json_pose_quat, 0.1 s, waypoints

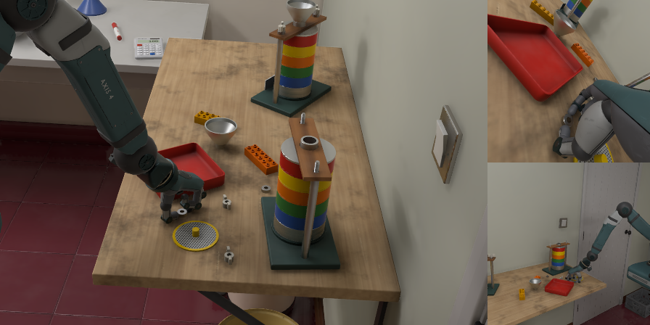R 383 426 -5, 0 0 -100, 63 78 0, 12, tips 17 27 106, 18 63 107, 7 45 62. Base. Camera 654 -562 815, -13 82 -55, 98 19 5
{"arm": {"position": [0.383, 0.426, -0.005], "rotation": [0.001, -0.333, -0.943, -0.001], "gripper": 0.012, "thumb": [0.017, 0.027, 0.106], "index": [0.018, 0.063, 0.107], "middle": [0.007, 0.045, 0.062]}, "base": [0.000, 0.000, 0.000]}

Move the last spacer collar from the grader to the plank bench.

{"arm": {"position": [0.383, 0.425, -0.005], "rotation": [0.000, -0.334, -0.943, 0.001], "gripper": 0.024, "thumb": [0.016, 0.020, 0.108], "index": [0.016, 0.074, 0.108], "middle": [0.006, 0.044, 0.072]}}
